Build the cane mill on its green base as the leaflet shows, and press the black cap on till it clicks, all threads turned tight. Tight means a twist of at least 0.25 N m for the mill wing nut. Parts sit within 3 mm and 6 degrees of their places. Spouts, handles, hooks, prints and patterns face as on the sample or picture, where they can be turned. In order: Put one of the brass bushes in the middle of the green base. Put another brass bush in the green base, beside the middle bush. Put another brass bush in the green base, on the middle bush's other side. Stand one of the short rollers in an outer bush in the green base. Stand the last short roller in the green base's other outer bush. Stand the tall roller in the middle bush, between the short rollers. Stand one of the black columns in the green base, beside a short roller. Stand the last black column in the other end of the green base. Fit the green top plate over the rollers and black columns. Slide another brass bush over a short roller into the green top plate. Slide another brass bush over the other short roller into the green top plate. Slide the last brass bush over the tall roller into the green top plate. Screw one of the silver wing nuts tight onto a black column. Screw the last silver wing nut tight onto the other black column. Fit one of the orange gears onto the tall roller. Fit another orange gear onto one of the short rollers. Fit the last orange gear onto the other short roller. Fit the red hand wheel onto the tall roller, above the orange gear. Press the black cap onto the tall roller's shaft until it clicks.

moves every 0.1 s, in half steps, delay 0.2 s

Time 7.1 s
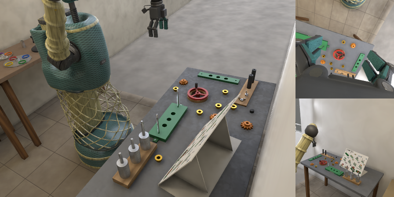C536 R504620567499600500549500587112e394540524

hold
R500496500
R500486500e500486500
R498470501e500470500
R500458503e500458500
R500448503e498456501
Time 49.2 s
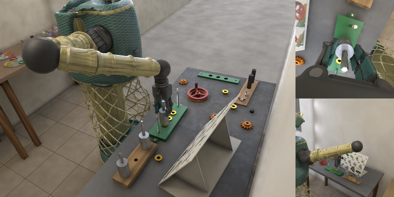C536 R501683476499600501415499553046e409572420

hold
R501502502e500510497
R501512502e505512496
R498514501
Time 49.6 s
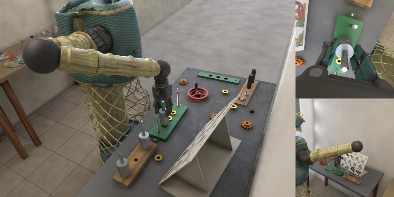C536 R501683476499600501415499553046e409573420

R498510501
hold
hold
R501496502
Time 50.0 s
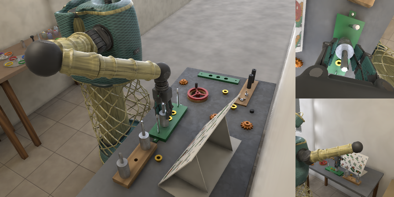C536 R501687476499600501415499553046e410574419

R501500502500500500511
hold
hold
hold
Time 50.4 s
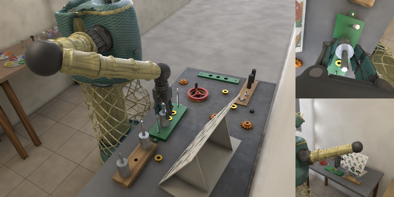C536 R501687476499600501415499553052e411574419

hold
hold
Re504486505
Re513462513
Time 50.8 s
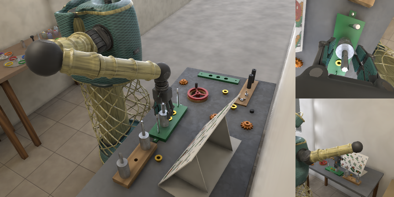C536 R501687476500600501415499553057e411574419

Re522444521
R501496502e526436525
Re528436528
Re531436531
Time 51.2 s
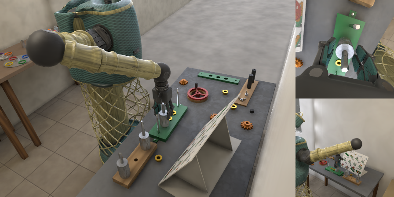C536 R501687476500600501415499553057e415564423

Re534436535
Re536436538
Re539436541
Re540438542
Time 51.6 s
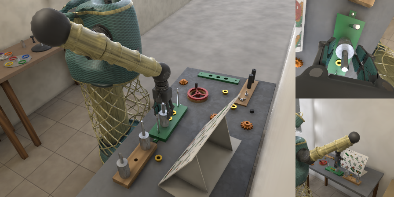C536 R501687476500600501415499553057e422551430

Re542442545
Re542444548
R500498500e543446550
Re542450551
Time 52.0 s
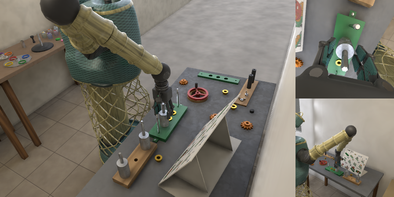C536 R501687476499600501415499553057e431538440

Re532464539
hold
hold
hold
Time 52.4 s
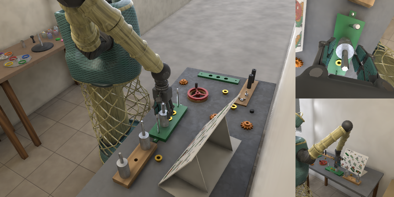C536 R501687476499600501415499553057e438531448

hold
hold
R500476500
R500450500
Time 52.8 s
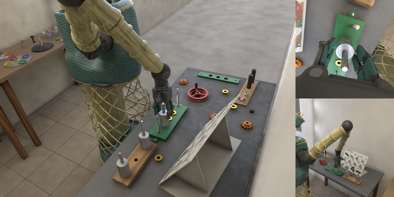C536 R501687476499600501415499553057e437531448

R498426501e431476507
R498416501e421478508
R495416494e417482506
R486426480500500500511e414490503
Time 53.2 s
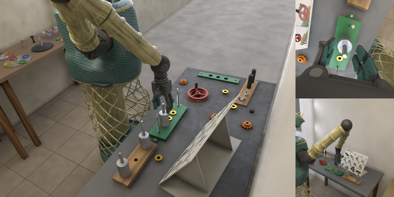C536 R501673476500600501415499553057e424526449

R468438454e398504496
R453452430e385518489
R444466416e386528487
R444478416e399530490
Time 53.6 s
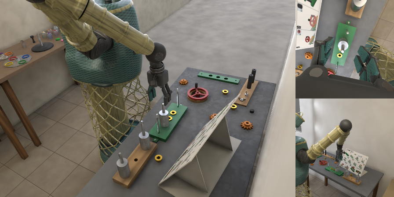C536 R495659467500600501415500553068e402527449

R460488439e434522495
R479494468e470510499
R489498480
R489498483
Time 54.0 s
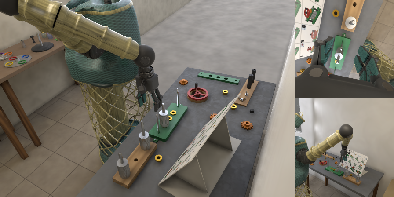C536 R487655454500600501415500553068e386532447

R488498482498498501500e481514495
R487498485e458556467
R489500483e436604441
R489500480e434628435
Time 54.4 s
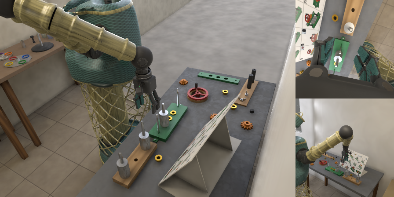C536 R484655450500600501415499552068e379538444

R488500482e442634442
R488498482e448630452
R482500476e454618466
R478500467e453620474
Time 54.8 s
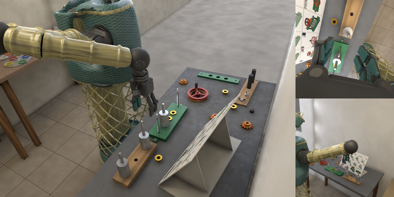C536 R481655446500600501415500552068e366566432

R475500463e458632477
R475500463e466628484
R474500459e470620491
R468502451e469626500
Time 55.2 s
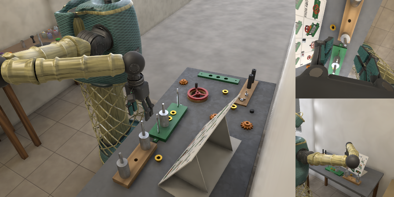C536 R476655438500600501415500552068e356594427

R461506444e474630503
R455508433498498501500e476616512
R449514423e470592520
R444520416e466570525
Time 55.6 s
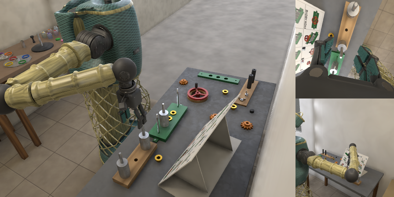C536 R468656425501600501414500552068e350622428

R445526421e469558525
R454530432e472542523
R469540453498498501500e480522517
R483534473e489504509
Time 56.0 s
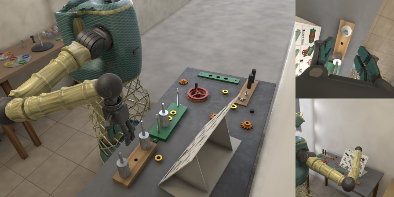C536 R457661409501600501414500552068e344636433

R495518491
hold
hold
hold
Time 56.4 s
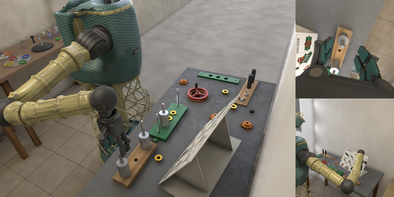C536 R454666404500600500414500551068e342637435

R503498503
R503498503
R504498502
hold
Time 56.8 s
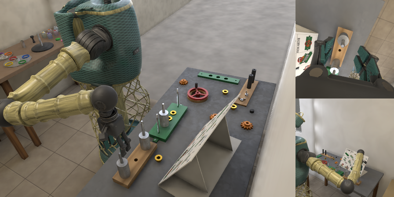C536 R454666405500600500414500551068e342636435

hold
hold
hold
R502514496e497488500
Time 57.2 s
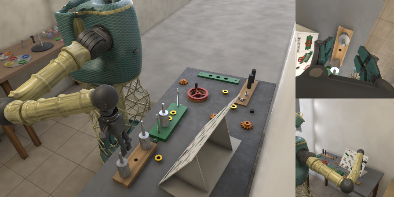C536 R455666405500600500414500551068e342636435

R506530492e494478499
R506546495
R503556500
R500562503
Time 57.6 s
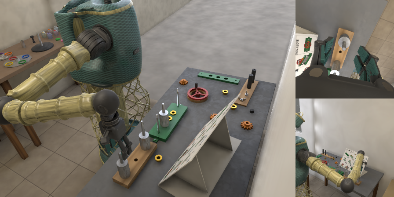C536 R455672403500600500414500551068e341633434

R501560502
R501552502
R500540500
R498522501
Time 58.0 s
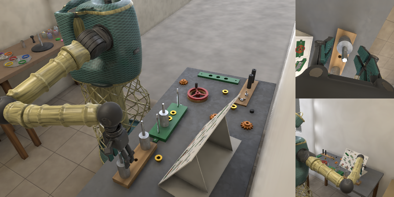C536 R456685403500600500414500551068e340635435

hold
hold
R503498503500500500460
R501498502500500500460
